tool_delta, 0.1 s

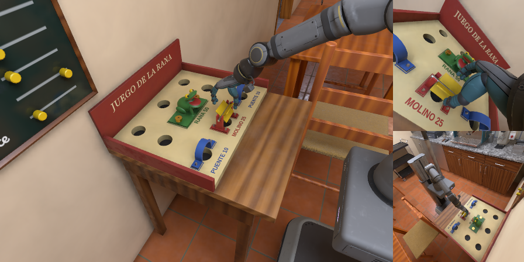R 55 514 639, -1 100 -3, -87 0 49, 60, tips 13 3 104, 18 76 105, 3 75 105. Base. Camera 623, -5 70 71, 100 8 0

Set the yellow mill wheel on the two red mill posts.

R502488452500500500499t500500500i500500500m500500500 B500500500
